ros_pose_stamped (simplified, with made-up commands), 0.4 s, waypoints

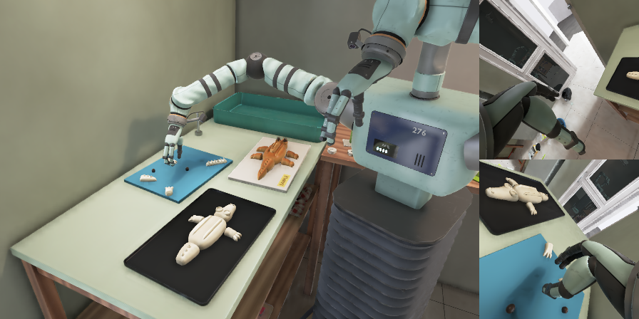R 430 -588 945, 0 0 -100, 88 47 -1, 40, tips 12 13 105, 17 66 106, 4 66 105. L 467 25 1265, 0 0 -100, -100 0 0, 81, tips 13 10 103, 18 -89 104, 3 -90 105. Base. Camera 936 278 1474, -60 -65 -47, -74 67 2
right_pose: {position: {x: 0.4301, y: -0.5878, z: 0.9451}, orientation: {x: -0.514, y: -0.858, z: 0.003, w: 0.001}}
right_gripper: {position: 0.0403}
right_thumb: {thumb_x: 0.0125, thumb_y: 0.0129, thumb_z: 0.1046}
right_index: {index_x: 0.0172, index_y: 0.0660, index_z: 0.1055}
right_middle: {middle_x: 0.0036, middle_y: 0.0656, middle_z: 0.1051}
left_pose: {position: {x: 0.4669, y: 0.0255, z: 1.2654}, orientation: {x: -0.707, y: 0.707, z: -0.001, w: 0.000}}
left_gripper: {position: 0.0806}
left_thumb: {thumb_x: 0.0127, thumb_y: 0.0103, thumb_z: 0.1033}
left_index: {index_x: 0.0178, index_y: -0.0890, index_z: 0.1043}
left_middle: {middle_x: 0.0034, middle_y: -0.0895, middle_z: 0.1052}
base: {forward: 0.0000, left: 0.0000, turn_left: 0.000}

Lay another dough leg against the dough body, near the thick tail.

right_pose: {position: {x: 0.3931, y: -0.6970, z: 0.9292}, orientation: {x: -0.488, y: -0.873, z: 0.000, w: 0.001}}
right_gripper: {position: 0.0405}
right_thumb: {thumb_x: 0.0123, thumb_y: 0.0131, thumb_z: 0.1046}
right_index: {index_x: 0.0172, index_y: 0.0658, index_z: 0.1055}
right_middle: {middle_x: 0.0037, middle_y: 0.0654, middle_z: 0.1050}
left_pose: {position: {x: 0.4669, y: 0.0257, z: 1.2655}, orientation: {x: -0.707, y: 0.707, z: -0.001, w: 0.000}}
